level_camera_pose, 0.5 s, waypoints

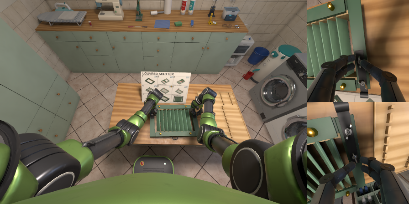R 359 913 407, 20 96 -21, 97 -22 -7, 10, tips 0 -14 145, 12 13 147, -12 13 146. L -12 913 405, 16 96 -23, -96 21 20, 11, tips 0 15 145, 12 -13 147, -12 -14 147. Base. Camera 998, 0 87 49, 100 0 0
R590728352520596479597478493010t500500500i500500500m500500500 L497728351516596477404521520011t500500500i500500500m500500500 B500500500

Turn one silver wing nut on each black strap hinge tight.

R591728353525596513531479593010i500500499 L498728352526596509457520412011t500499500m500501500
